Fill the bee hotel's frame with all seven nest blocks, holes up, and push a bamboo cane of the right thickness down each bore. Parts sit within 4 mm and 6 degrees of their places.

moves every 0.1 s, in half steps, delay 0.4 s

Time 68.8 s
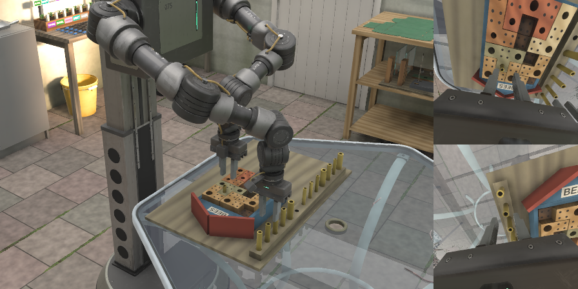C528 R537731572500600500419500559034e485632562 L508722618500600499581499441030e547631657

L646500507
L641504506
L636510507
L606526506
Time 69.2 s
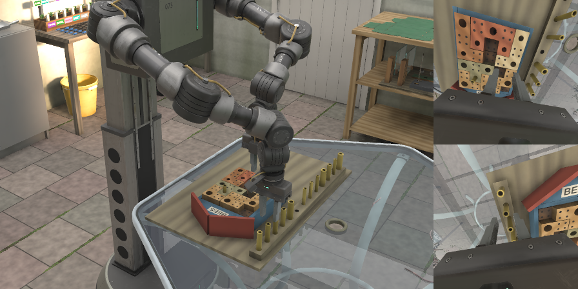C528 R537731572500600500419500559034e485632562 L536721619500600500581500441030e560625666

L572540504
L534542502
L511532499
L500520500
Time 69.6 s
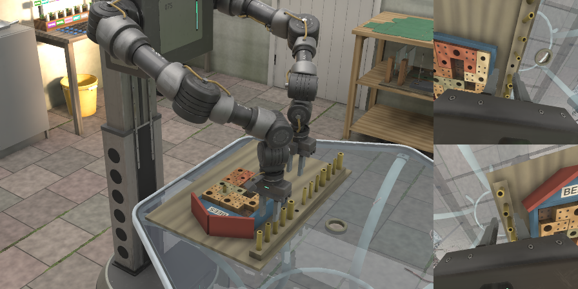C528 R537731572500600500419500559034e485632562 L564722621500600500581500441030e567623673

L500512500
hold
hold
hold
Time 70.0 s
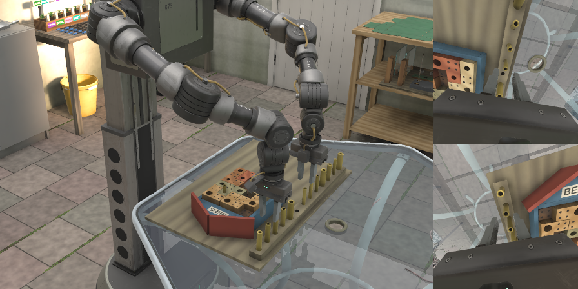C528 R537731572500600500419500559034e485632562 L571730621500600500581500441030e565627673

hold
L497518500
L499538502
L499550502
L501546498
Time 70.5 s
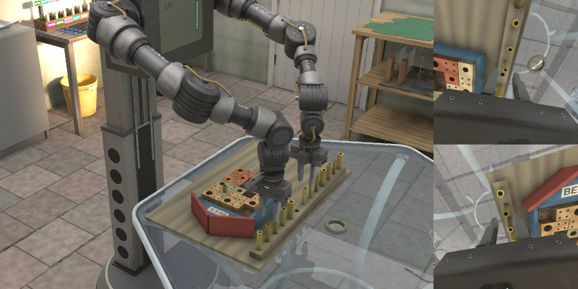C528 R537731572500600500419500559034e485632562 L571731621500600500581500441030e565628673

L501534498
L498520499500500500470
L500508500
hold
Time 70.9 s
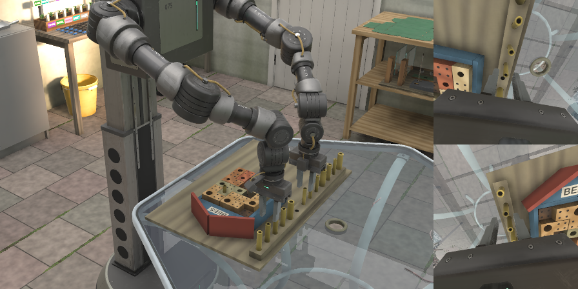C528 R537731572500600500419500559034e485632562 L571738621500600500581500441030e562633672

hold
hold
hold
L500492500
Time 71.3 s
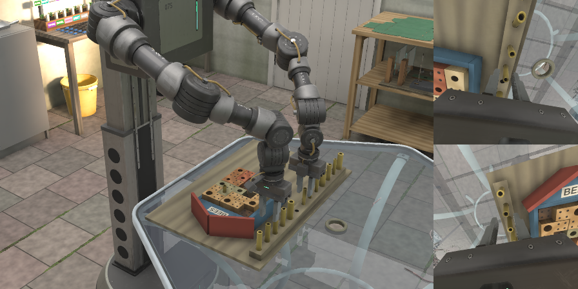C528 R537731572500600500419500559034e485632562 L570742621500600500581500441019e558637670

L500464500
L499430502
L488398506e552422524
L469390513e551418529
L435410527e542438531
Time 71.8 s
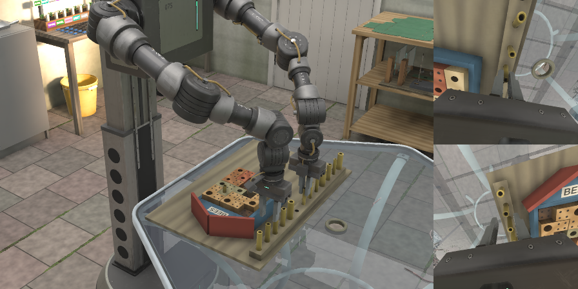C528 R537731572500600500419500559034e485632562 L570742621500600500581500441011e559636670

L406448540e527474527
L403480540e512500517
L421498534e502510507
L447510521e497512500
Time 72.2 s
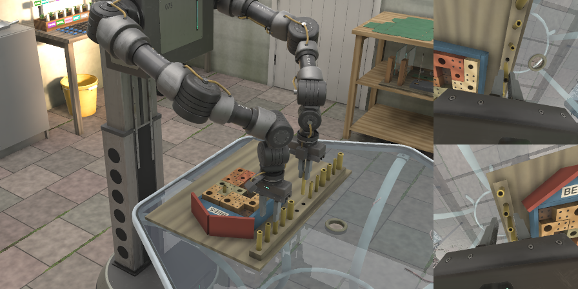C528 R537731572500600500419500559034e485632562 L568724622501600499581499441011e568623675

L472516513
L489514504
L497510500
L500506500
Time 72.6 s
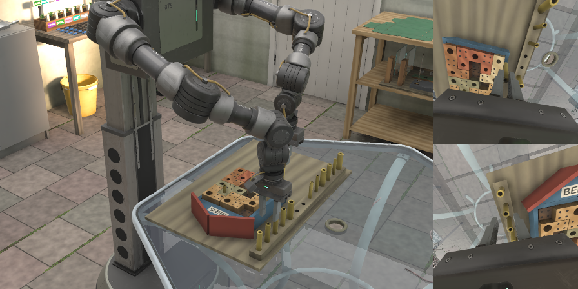C528 R537731572500600500419500559034e485632562 L551717629501600499581499441011e572621679

hold
hold
L500502500
L500506500
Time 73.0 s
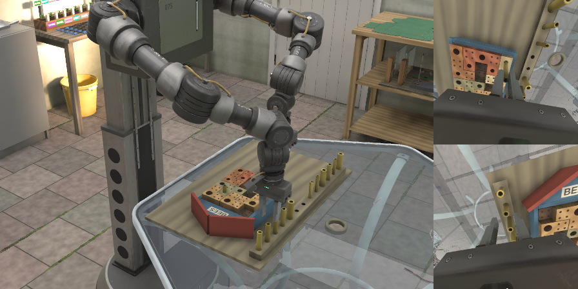C528 R537731572500600500419500559034e485632561 L547720630500600500581500441011e571623679

L500510500
L500514500
L500518500
L500522500
L500530500
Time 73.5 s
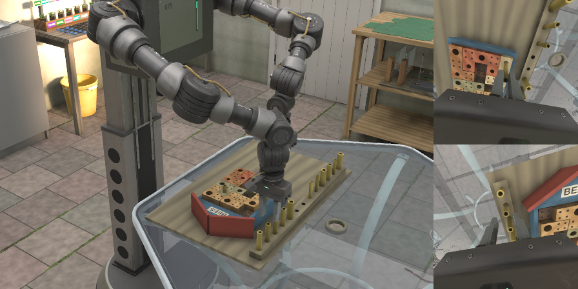C528 R537731572500600500419500559034e485632561 L547721631500600500581500441011e571623679

L500538500
L500546500
L500550500
L500542500
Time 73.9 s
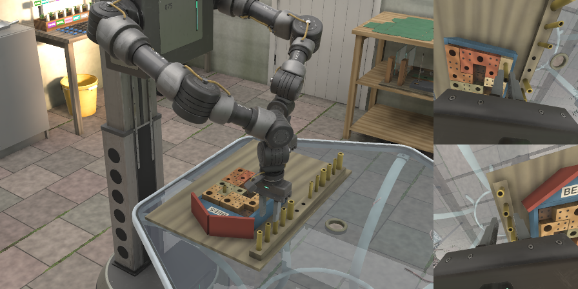C528 R537731572500600500419500559034e485632561 L547724630500600500581500441011e570626679

L499532502
L500518500
L500510500500500500510
L500502500500500500508
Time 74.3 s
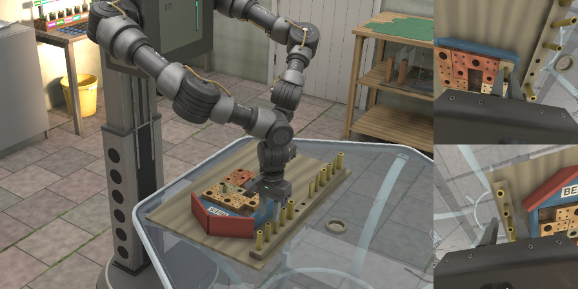C528 R537731572500600500419500559034e485632561 L547733630500600500581500441011e568632678

hold
hold
L500494500
L500466500
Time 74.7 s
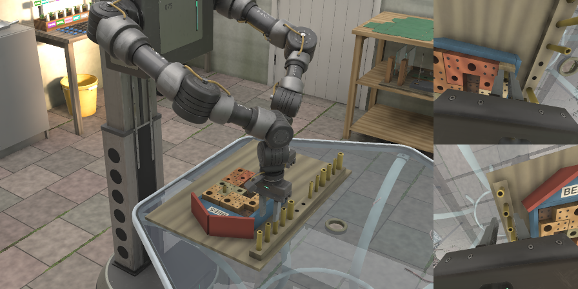C528 R537731572500600500419500559034e485632561 L547738630500600500581500441011e566635678

L501436498500500500511e520454504
L508422499e523444503
L520428501e524446509
L557452503e525458517
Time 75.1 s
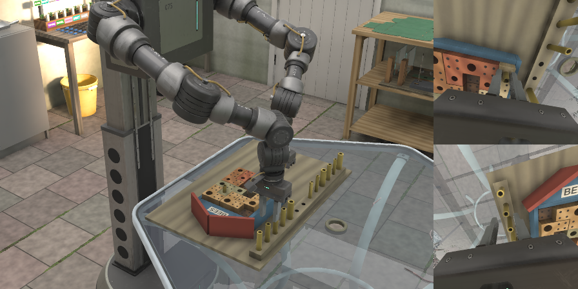C528 R537731572500600500419500559034e485632561 L547738631500600500581500441019e566635678

L594476501
L618500503
L617514502
L590532503
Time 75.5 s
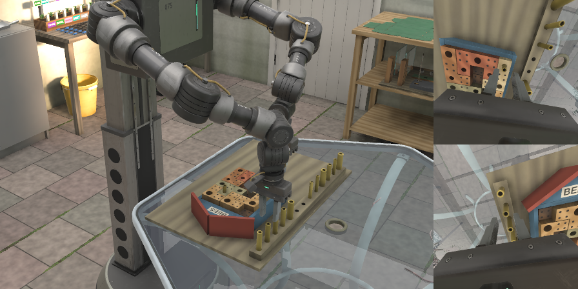C528 R537731572500600500419500559034e485632562 L549724630500600500581500441030e570625679

L556540501
L521538499
L508528499
L500518500
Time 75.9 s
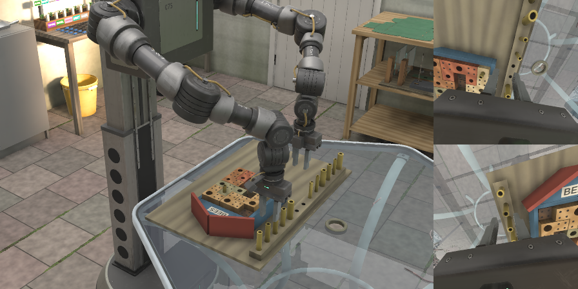C528 R537731572500600500419500559034e485632561 L570723631500600500581500441030e574622683

L500510500
hold
L500502500
hold
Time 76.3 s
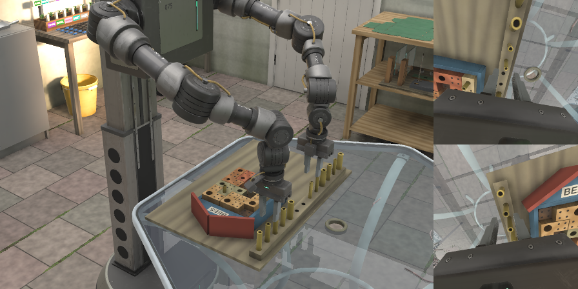C528 R537731572500600500419500559034e485632561 L577730631500600500581500441030e572627682

hold
hold
L500518500
L500536500
L499550502
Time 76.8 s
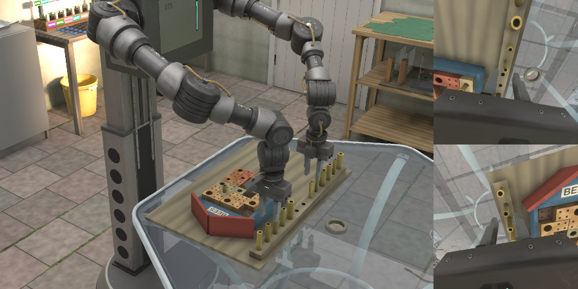C528 R537731572500600500419500559034e485632561 L577731631500600500581500441030e571628682

L500546500
L498536499
L500518500498500499470
L500506500
hold
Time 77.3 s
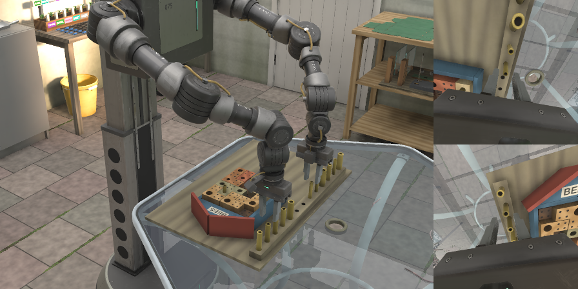C528 R537731572500600500419500559034e485632561 L577737631500600500581500441030e569632680

L500500500
hold
hold
L500494500
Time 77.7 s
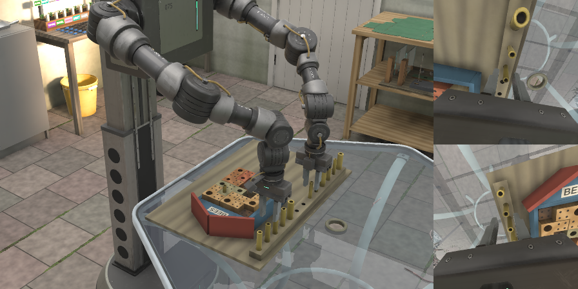C528 R537731572500600500419500559034e485632561 L577742631500600500581500441024e567636679

L500466500
L500432500e530446511
L496396502
L483378499502500501500
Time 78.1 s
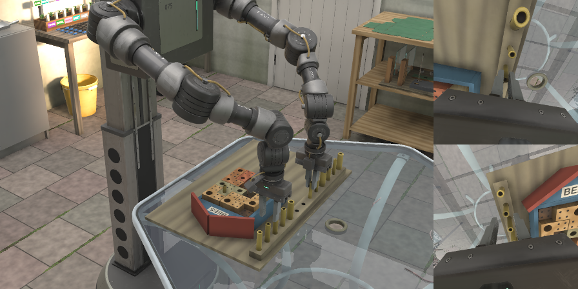C528 R537731572500600500419500559034e485632561 L577742631500600500581499441011e567636679

L453388498
L419412496
L386448495
L367476493e481496466
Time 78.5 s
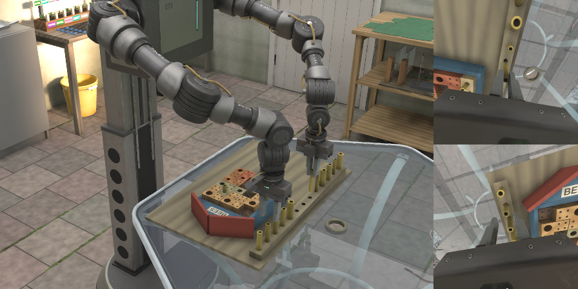C528 R537731572500600500419500559034e485632562 L577727631501600499581499441011e572626682

L361500493e470512455
L371512494e464522453
L401526495e466532462
L437538498e472536475
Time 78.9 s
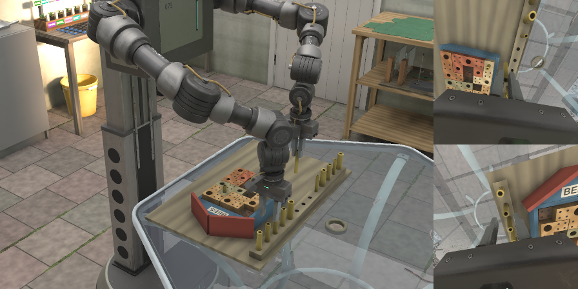C528 R537731572500600500419500559034e485632562 L560711630501600500581499441011e575616683

L472538500e483530489
L490530500
L500518500
L500510500
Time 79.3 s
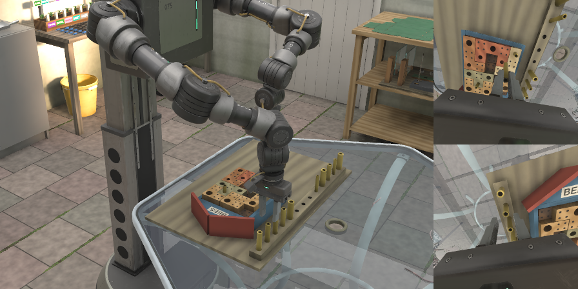C528 R537731572500600500419500559034e485632562 L537715629501600500581500441011e569620675

hold
L500502500
hold
hold
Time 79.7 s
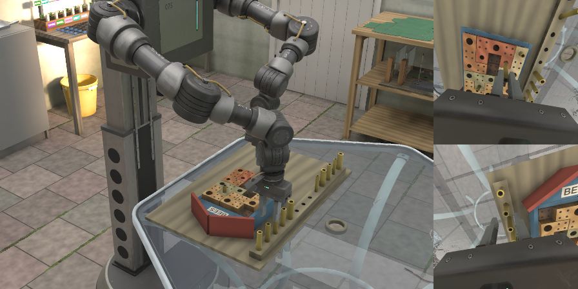C528 R537731572500600500419500559034e485632562 L535720629500600500581500441011e566624673

hold
R499504502 L500502500
R499510502 L500506500
R499514502 L500510500
R500516500 L500512500
R500518500 L500516500
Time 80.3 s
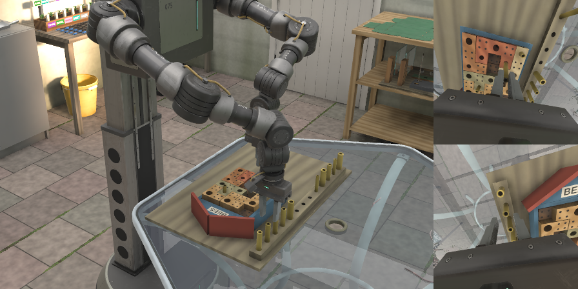C528 R537731572500600500419500559034e485632562 L535720629500600500581500441011e566625673

R500522500 L500522500
R500522500 L500532500
R500522500 L500540500
R500520500 L500546500
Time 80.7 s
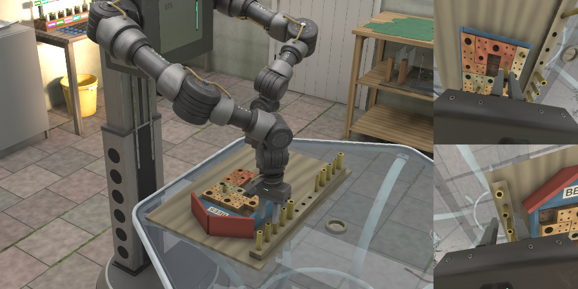C528 R537734572500600500419500559034e485634563 L535722628500600500581500441011e566626673

R502518501 L500548500
R500516500 L498542499
R500512500 L499532502
R498508499 L500518500
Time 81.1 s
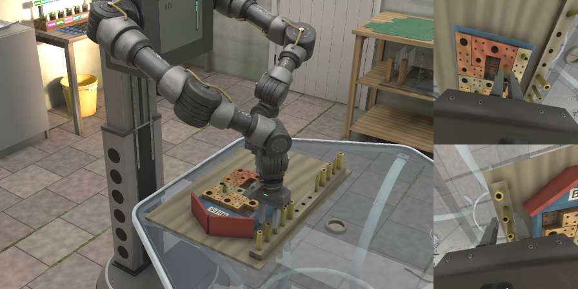C528 R536738572500600500419500559034e485637565 L535728628500600500581500441011e564630673

R500506500500500500466 L500510500500500500510
L500502500499500502508
hold
hold
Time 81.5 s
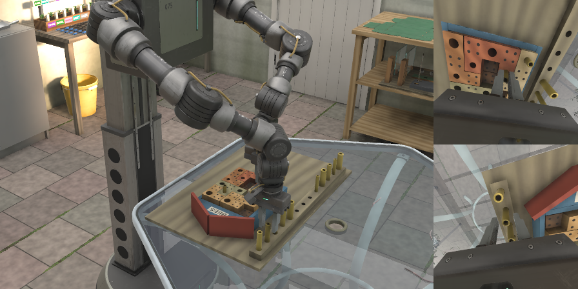C528 R537741572500600500419500559034e486639566 L535737628500600500581500441011e562636673

hold
hold
R500494500 L498494499
R500464500 L500468500
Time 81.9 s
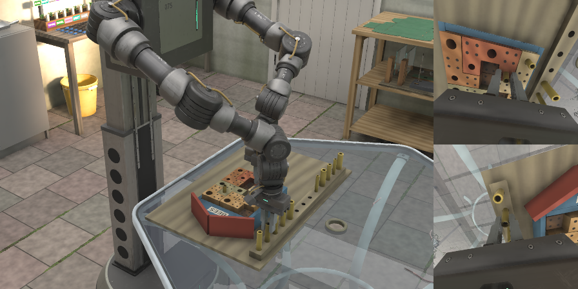C528 R537742572500600500419500559015e486639567 L535738628499600500581500441020e562637674

R500428500e493450464 L502438501501500498515e518456497
R497400503e492432455 L509422505e526442500
R493394515 L518428509500500500500e530448511
R480414550 L548450526e542458537
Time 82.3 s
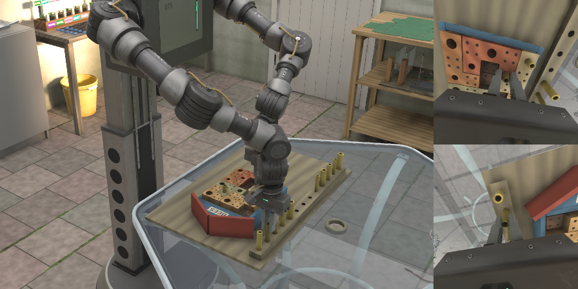C528 R537741572500600500419500559015e486639567 L535737628499600500581500441019e562637674

R467444589 L583476544
R454476620e511488506 L611492557
R449490633e526486521 L622498563
R445500638e538490536 L625500562
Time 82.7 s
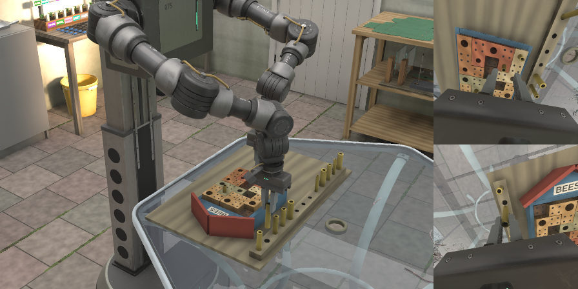C528 R536722574501600500419501559015e484628559 L537723630500600499581500441034e566627674

R446502634e545494546 L622500563
R453504609e543494548 L620500561
R463504583e533502542 L620500561
R478510552e519510528 L617508559
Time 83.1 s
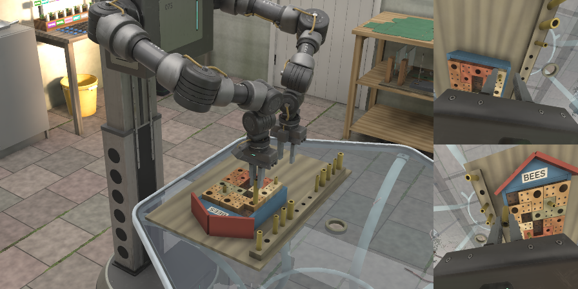C528 R527717597501600500419501559015e485624559 L559721641500600500581500441034e577622688

R489514530 L607518553
R495514509 L578532540
R499510502 L546540522
L521538509
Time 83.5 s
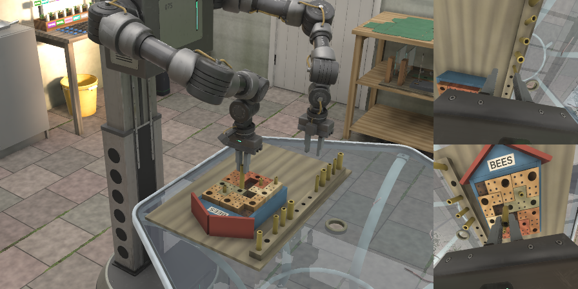C528 R518718618500600500419500559015e493623568 L583721653500600500581500441034e583619703

L506526502
L500516500
L500510500
hold
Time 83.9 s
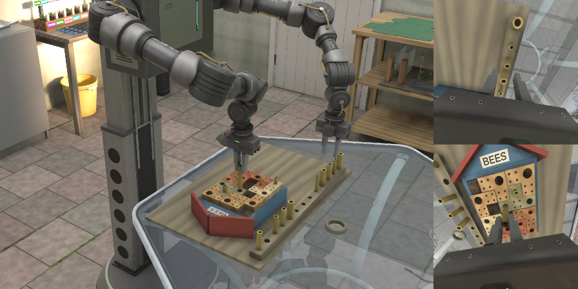C528 R517720620500600500419500559015e494625570 L598728660499600500581500441034e584621708

hold
hold
R498502499 L498504499
R498506499 L500508500
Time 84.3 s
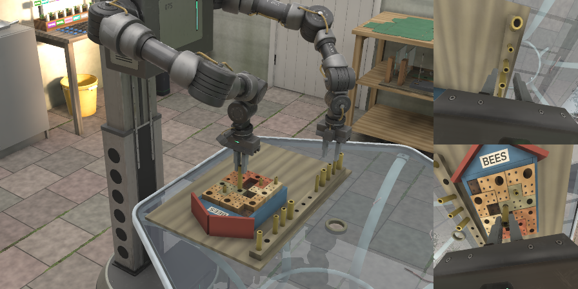C528 R517720620500600500419500559015e494625570 L598731661500600500581500441034e583624707

R500510500 L500514500
R500514500 L500516500
R500518500 L498520499
R500522500 L498520499
R500530500 L500522500
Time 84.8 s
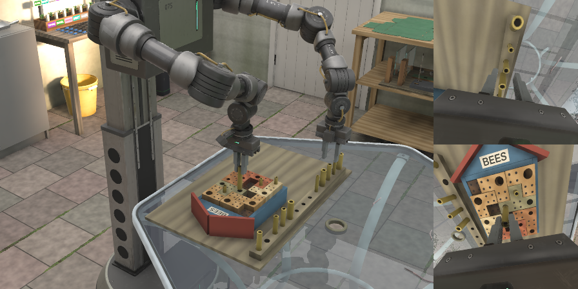C528 R517721620500600500419500559015e494626570 L598732661500600500581500441034e583625707

R499538502 L500522500
R500546500 L500520500
R500550500 L500518500
R500544500 L500516500
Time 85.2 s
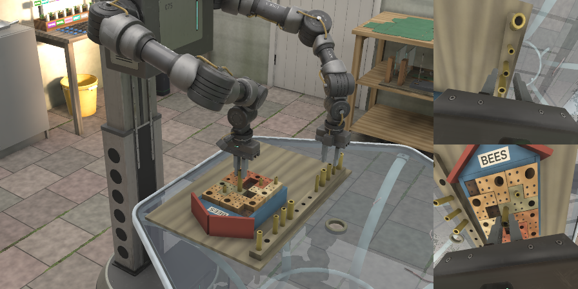C528 R517725620500600500419500559015e494628571 L598736660500600500581500441034e582628706

R500532500 L500514500
R500518500 L498508499
R499510502500500500510 L500504500500500500466
R500502500500500500508 L500502500
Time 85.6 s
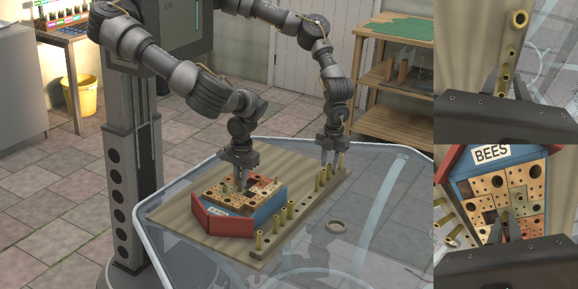C528 R517734620500600500419500559015e493634572 L598740661500600500581500441034e581631705

R500502500
hold
hold
hold
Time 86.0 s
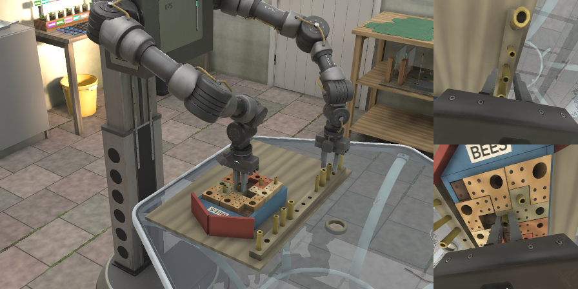C528 R517738620500600500419500559015e492638573 L598742660500600500581500441033e580632704

R500492500 L500494500
R500466500 L499464502
R500438500500500500511e511454486 L497428500e522444520
R505422497 L488394496e528420525
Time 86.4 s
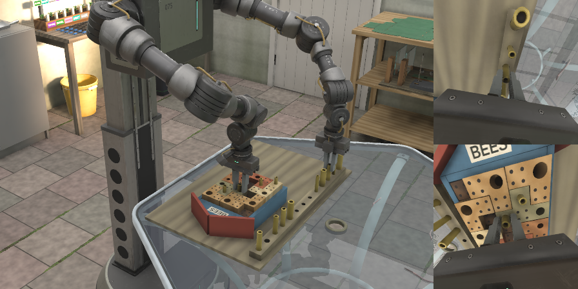C528 R517738620500600500419500559023e492638574 L598742660500600500581500441015e580632704

R514428489 L469386493
R540450463 L433406481
R570474439 L396438470
R593492421 L372472461
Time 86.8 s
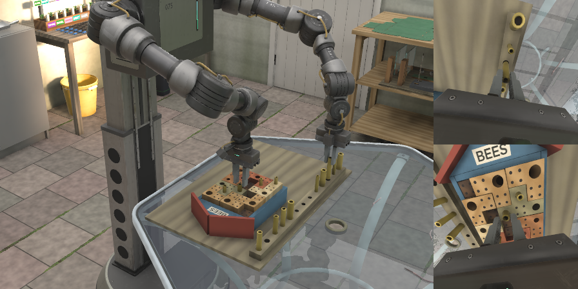C528 R518730620500600500419500559023e493634572 L598733660500600500581500441015e582627706

R602500413 L362490458e484506446
R600508414 L358502460e477514433
R594518422 L358500460
R567532443 L359500461
